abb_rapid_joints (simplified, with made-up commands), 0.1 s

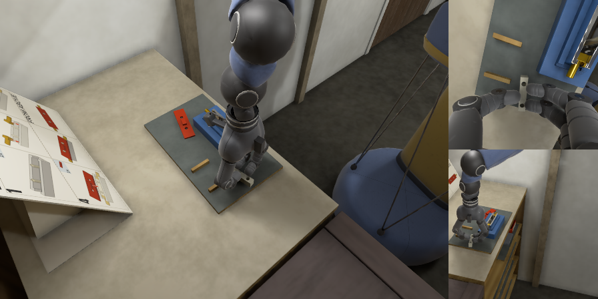R joints 107 17 -118 91 -67 15 -46, 818 -28 824, 1 0 -100, -88 -48 -1, 7, tips 0 -16 158, 15 14 160, -15 14 160. Torso joints 584. Base. Camera 998 319 1422, -23 -57 -79, -91 41 -2
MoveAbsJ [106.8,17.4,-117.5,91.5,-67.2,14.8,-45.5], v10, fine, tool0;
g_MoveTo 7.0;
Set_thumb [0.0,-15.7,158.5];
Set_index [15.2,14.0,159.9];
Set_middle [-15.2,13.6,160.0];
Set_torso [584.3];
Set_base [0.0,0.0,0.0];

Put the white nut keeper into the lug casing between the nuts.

MoveAbsJ [107.4,17.6,-117.2,91.7,-67.7,15.3,-45.6], v30, fine, tool0;
g_MoveTo 0.0;
Set_thumb [0.0,-12.8,157.3];
Set_index [15.2,11.0,158.9];
Set_middle [-15.2,11.8,159.2];
